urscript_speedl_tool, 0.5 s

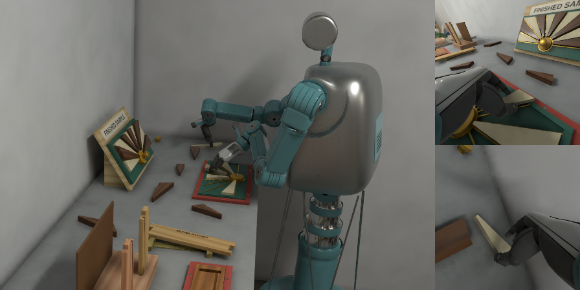R 15 742 2122, 28 96 9, -29 0 96, 29, tips 15 16 125, 15 77 126, 6 44 74. L 40 734 1789, -46 84 29, 52 0 85, 11, tips 15 -29 124, 15 -67 125, 7 -44 67. Base. Camera 1529, 2 34 94, 100 -7 0

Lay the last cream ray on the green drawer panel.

speedl(in_tool([0.005, 0.001, 0.016, 0.00, 0.00, 0.00]), a=5) # right
rq_move(213) # right
set_thumb([0.000, 0.018, 0.000]) # right
set_index([0.000, -0.021, 0.000]) # right
set_middle([0.000, 0.000, 0.000]) # right
speedl(in_tool([-0.027, -0.001, -0.013, 0.00, 0.00, 0.00]), a=5) # left
rq_move(255) # left
set_thumb([0.000, 0.000, 0.000]) # left
set_index([0.000, 0.000, 0.000]) # left
set_middle([0.000, 0.000, 0.000]) # left
set_base([0.000, 0.000, 0.000])
